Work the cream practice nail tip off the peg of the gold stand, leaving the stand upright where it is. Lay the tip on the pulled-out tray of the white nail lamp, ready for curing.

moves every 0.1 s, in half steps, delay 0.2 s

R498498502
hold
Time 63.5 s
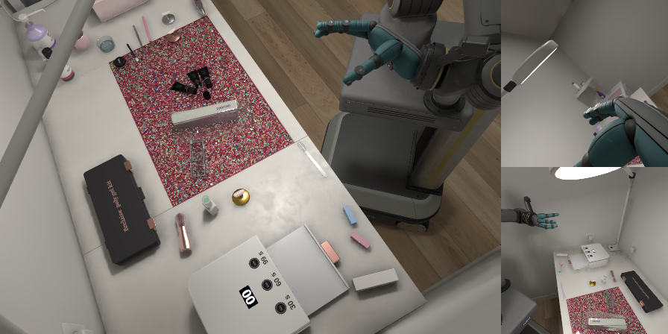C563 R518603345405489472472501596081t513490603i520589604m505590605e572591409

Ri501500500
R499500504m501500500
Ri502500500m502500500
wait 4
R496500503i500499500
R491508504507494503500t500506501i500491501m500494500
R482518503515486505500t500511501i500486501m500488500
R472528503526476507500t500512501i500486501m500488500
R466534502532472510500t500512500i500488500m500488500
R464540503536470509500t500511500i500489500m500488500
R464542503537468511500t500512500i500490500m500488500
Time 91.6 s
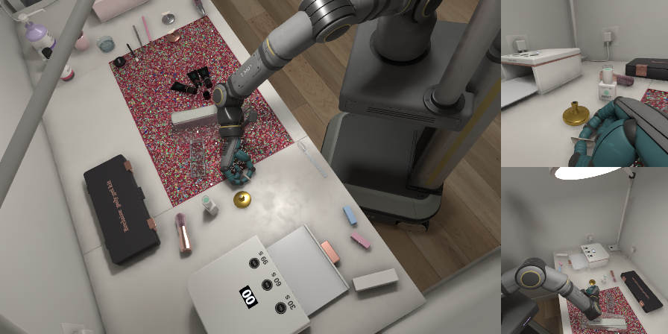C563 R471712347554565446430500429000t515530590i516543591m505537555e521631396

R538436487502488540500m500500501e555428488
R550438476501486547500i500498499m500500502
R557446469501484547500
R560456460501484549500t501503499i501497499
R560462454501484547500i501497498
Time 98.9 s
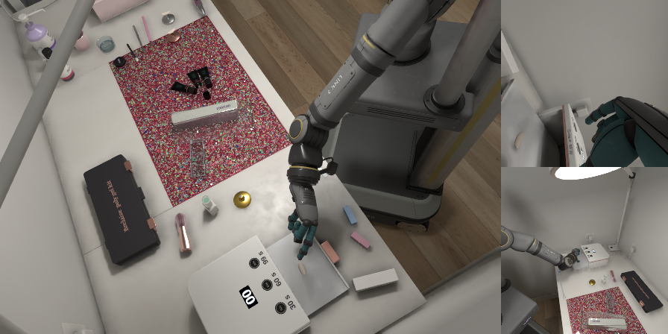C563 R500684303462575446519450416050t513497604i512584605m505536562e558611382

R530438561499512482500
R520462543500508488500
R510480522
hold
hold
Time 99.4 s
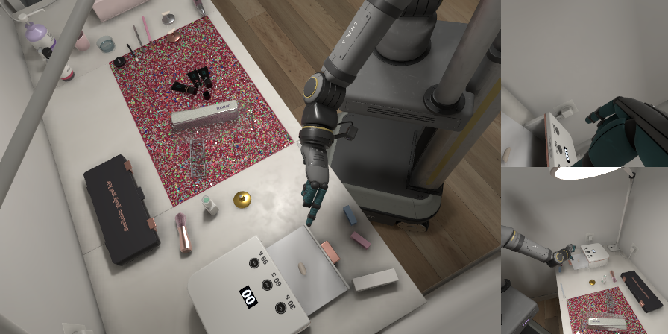C563 R506670315467579448504447415055t513494605i512585605m505536562e563596399

hold
hold
hold
hold
hold
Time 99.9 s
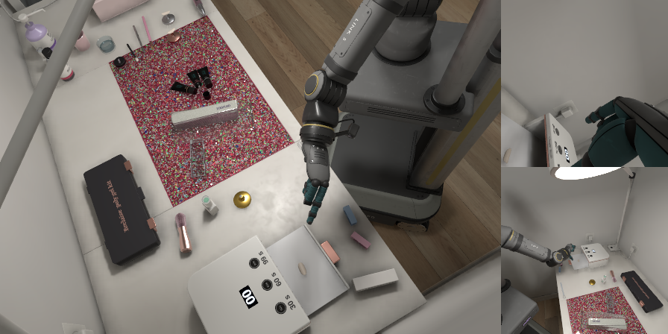C563 R506670315468580449504447415055t513493604i512585605m505536562e563595401

hold
hold
hold
hold
hold
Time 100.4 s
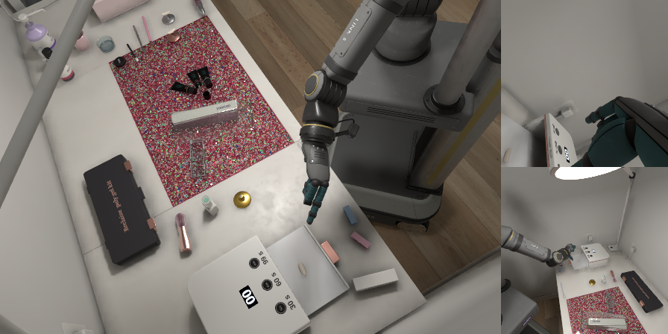C563 R506670315468580449504447415055t513493604i512585605m505536562e563595401

done
